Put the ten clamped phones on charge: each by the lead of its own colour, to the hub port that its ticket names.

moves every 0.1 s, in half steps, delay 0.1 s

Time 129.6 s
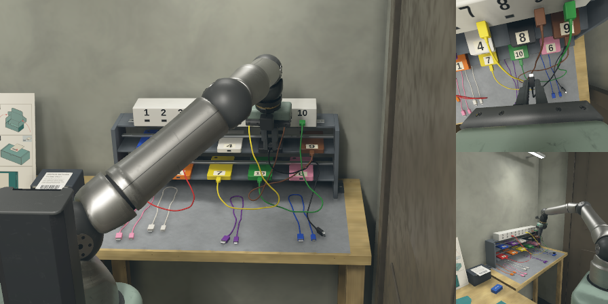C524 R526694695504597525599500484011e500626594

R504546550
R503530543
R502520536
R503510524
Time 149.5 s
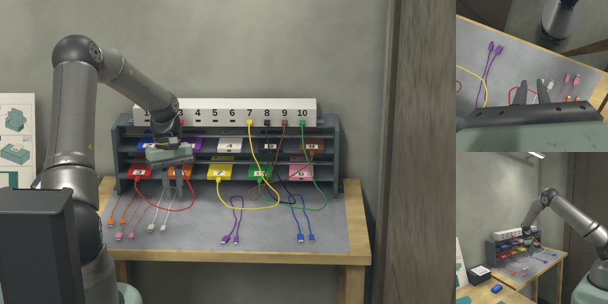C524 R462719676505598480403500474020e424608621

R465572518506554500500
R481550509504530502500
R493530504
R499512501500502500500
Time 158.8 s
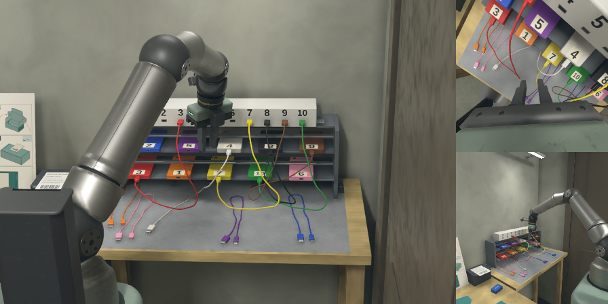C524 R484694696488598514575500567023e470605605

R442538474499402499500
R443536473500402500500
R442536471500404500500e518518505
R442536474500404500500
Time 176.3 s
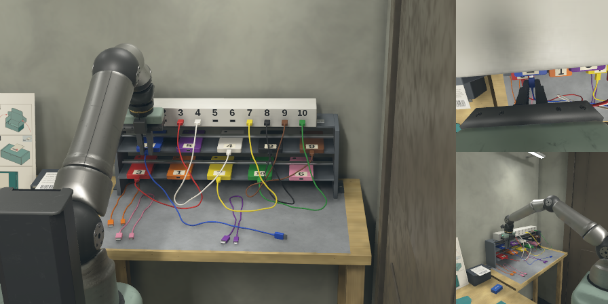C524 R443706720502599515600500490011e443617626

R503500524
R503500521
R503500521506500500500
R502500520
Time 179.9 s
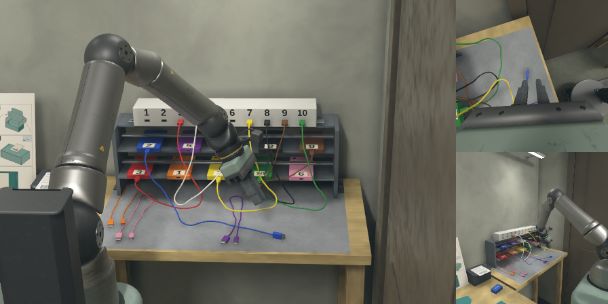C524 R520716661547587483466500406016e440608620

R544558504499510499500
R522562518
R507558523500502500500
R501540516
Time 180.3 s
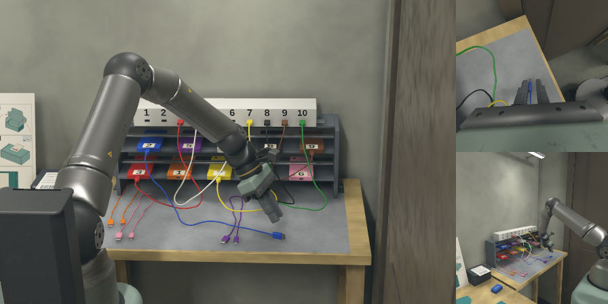C524 R529729662547586479460500408016e448620627

R500524506
hold
R499504501
hold
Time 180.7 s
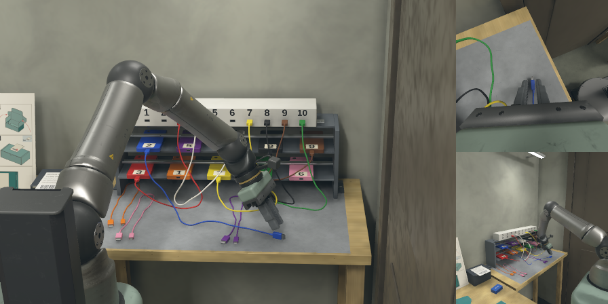C524 R529733663547586479460500409016e449625629

hold
R497516500
R497530500500502500500
R499532501
R500524500
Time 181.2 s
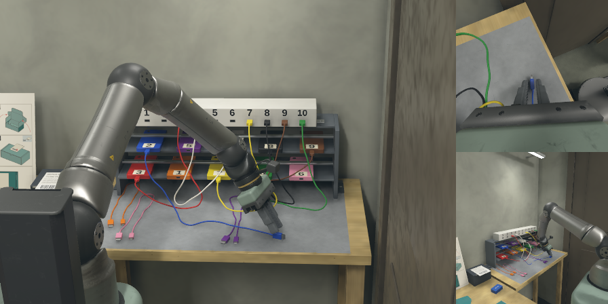C524 R528737663547586479459500409016e449628631

R499514499
R500506500500500500484
hold
hold
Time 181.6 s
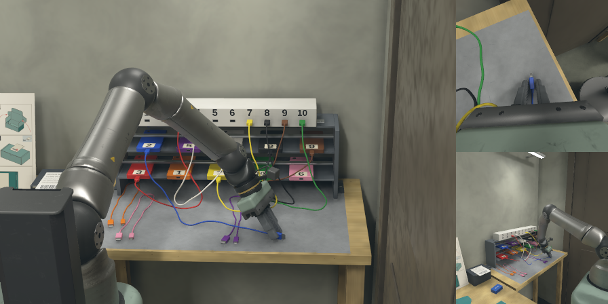C524 R528740663547586479459500409008e449630632

hold
R500498500
R500490500
R500478497
R499458487
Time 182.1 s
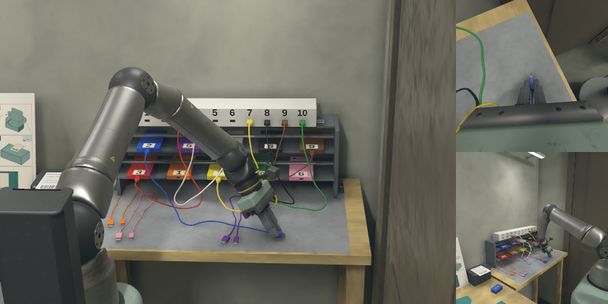C524 R528739663547586479459500409008e449630631

R496440477497498500500
R483430478491490502500
R467426487483480505500
R447422510470464508500e476450473
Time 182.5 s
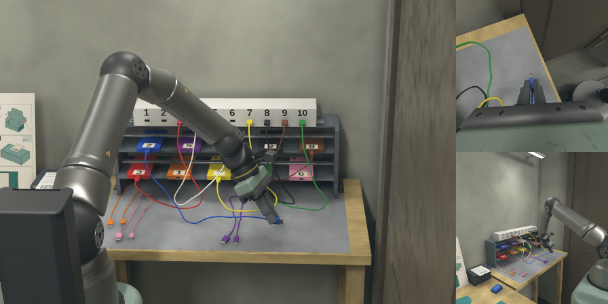C524 R526726659547585478464495407008e446619627

R430422533460452509500
R425424546453444505500
R419428551450442502500
R416432554448440496500
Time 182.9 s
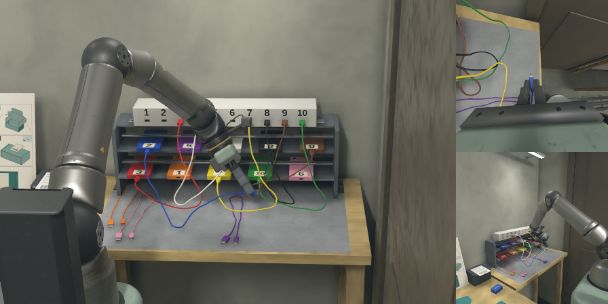C524 R510708667553580471502465407008e438611622

R413440556445436487500
R408450559446432479500
R405454559449430473500
R405456559452430465500
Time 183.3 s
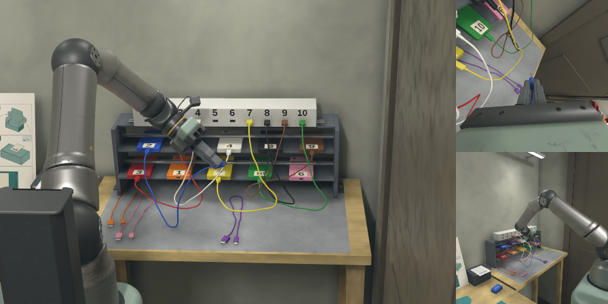C524 R491695679575560474536429439008e423611623

R405458561457430458500
R403460563463430453500
R405464561470430449500
R410474565479434449500e418522480
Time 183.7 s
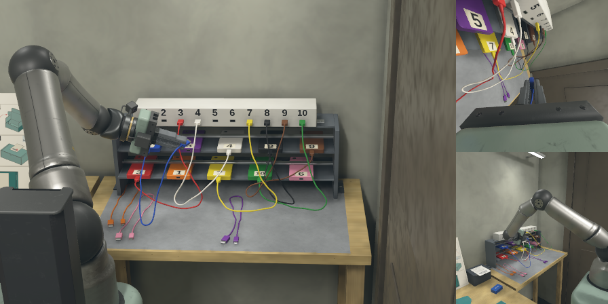C524 R469686693596527507528405485008e401613620

R421482568486442454500
R451496568493460468500
R475506565498478483500
R495510558499490493500
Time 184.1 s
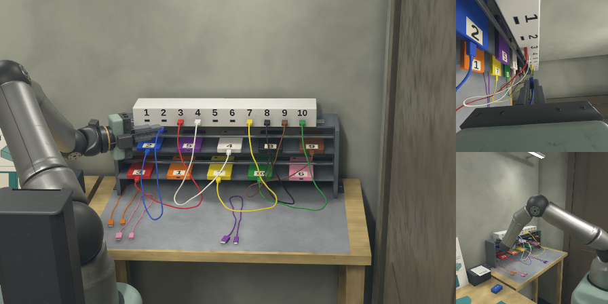C524 R455683707591502541502400500008e387620618

R503512548
R502510541
R502508536
R504506526
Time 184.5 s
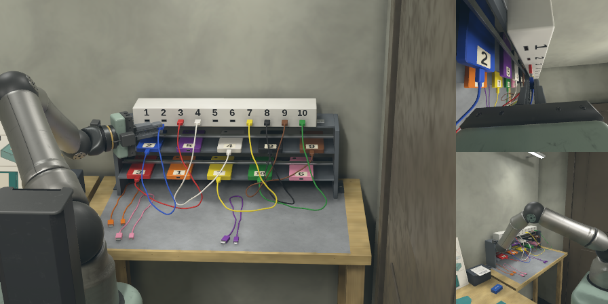C524 R455686718590500543500400500008e388627624

R503504516
R501502507
hold
R500500500
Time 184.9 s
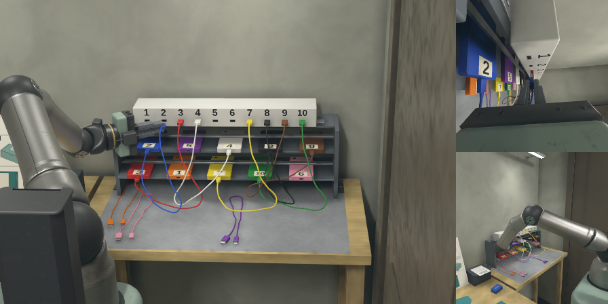C524 R455686721590500543500400500008e390630626

hold
hold
hold
hold
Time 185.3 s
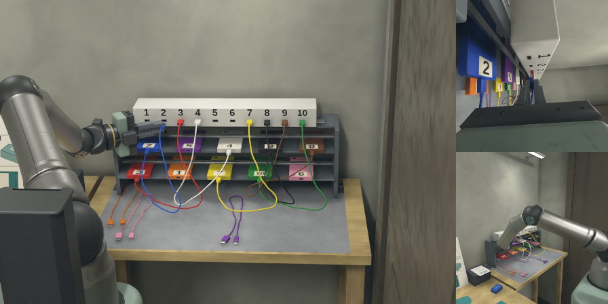C524 R455686721590500543500400500008e390630626

hold
R498498510
R496496520
R499498517
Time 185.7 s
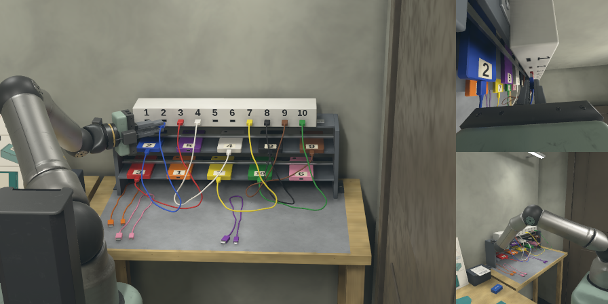C524 R455686722590500543500400500008e390631626

R501500510
R503500506
R503500506
R504500504
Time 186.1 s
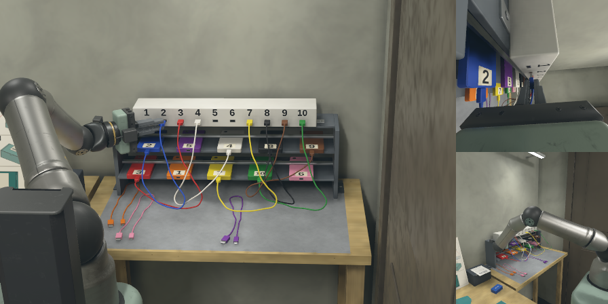C524 R455686725590500543500400500008e391632627

R504500504
R501500504
R501498507
R502498517
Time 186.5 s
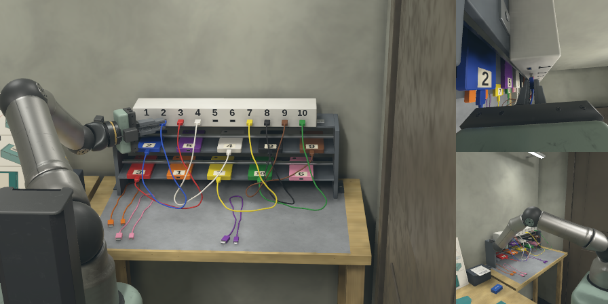C524 R456686725590501543501400500008e391633628

R503498527
R504498526
R503498524
R503498519
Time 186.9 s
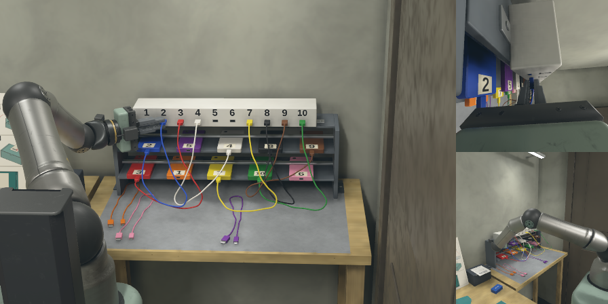C524 R456686728591501542501400500008e393635629

hold
R502498511
R503498506
R503498503
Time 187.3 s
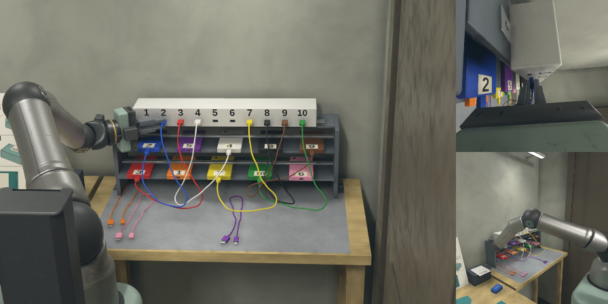C524 R456686728591500542500400500008e393635629

hold
hold
R501498501
R501498499501500499510
R500498500501500499508
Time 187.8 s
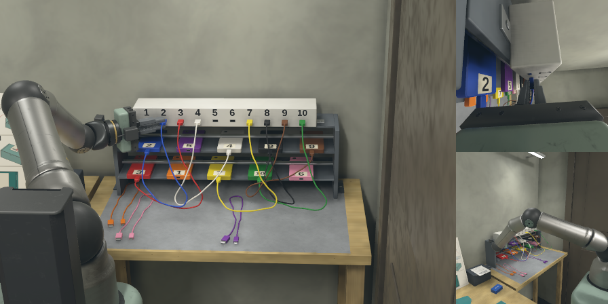C524 R456686728590500543500400500008e392634629

hold
R490500498
R481500490
R468496483
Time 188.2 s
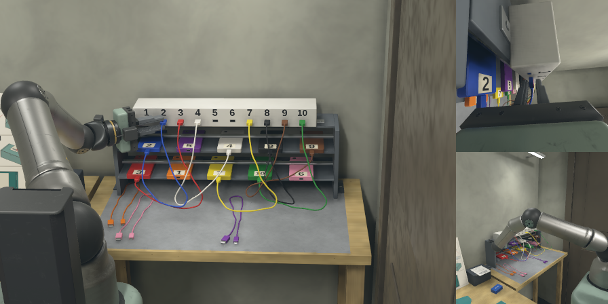C524 R455686727590500543500400500016e392634628

R462488478
R467474476
R477462475500504503504
R486462464500516508500
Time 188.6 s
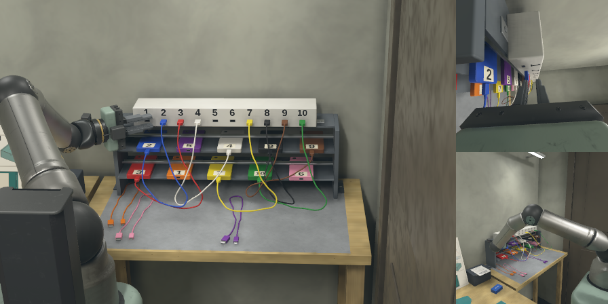C524 R448682722590500543500400500018e388630624

R488474451503534516500
R487496431508560527500
R482520414514580536500
R477534405519592539500
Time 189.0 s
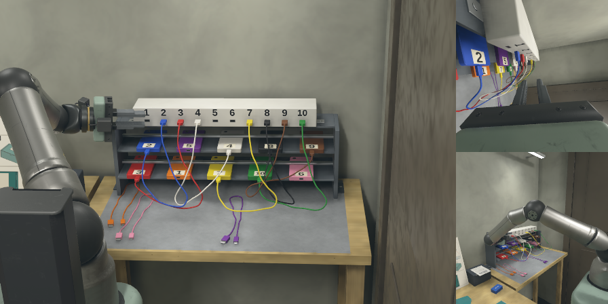C524 R444678709598514511515401492020e389625623

R475538407525598540500
R477544421532598536500
R478550436538598530500
R480554451541598525500
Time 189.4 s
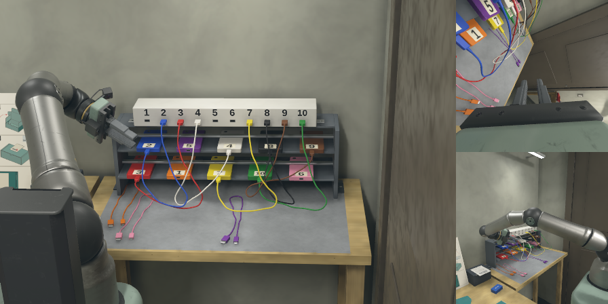C524 R439687691576545453524413456020e399634631

R482556462544596519500
R482556468546596510500
R480556469548596503500
R480560478550594496500
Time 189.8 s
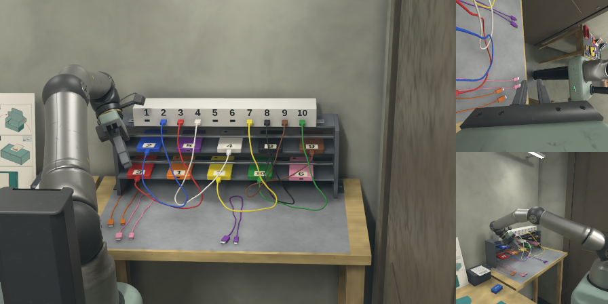C524 R434699683526572436487436424020e413633634

R482562489547594490500
R484568509545592481500
R487572525541590474500e488474484
R486574532536588468500
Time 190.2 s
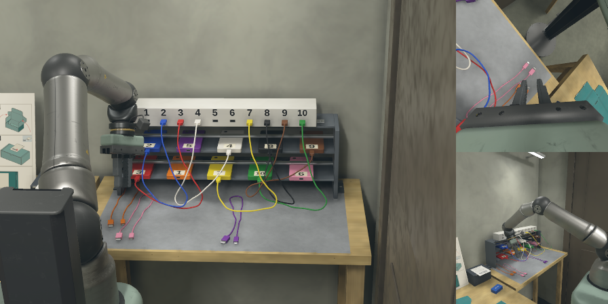C524 R430714682497591458430468437020e415620628

R490574533529582466500
R490570528520564471500
R495560518513544478500
R498542510508524488500
